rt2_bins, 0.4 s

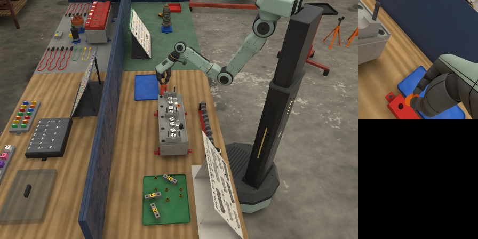R 590 247 105, 1 0 -100, 51 86 0, 0, tips 19 44 148, 22 68 150, 8 53 81, -13 49 72. Base. Camera -453 1496 1247, 44 -60 -67, -80 -60 2

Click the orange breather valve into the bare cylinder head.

0 121 132 187 146 87 127 255 128 130 127 129 126 127 128 128 126 128 129 126 128 128 128
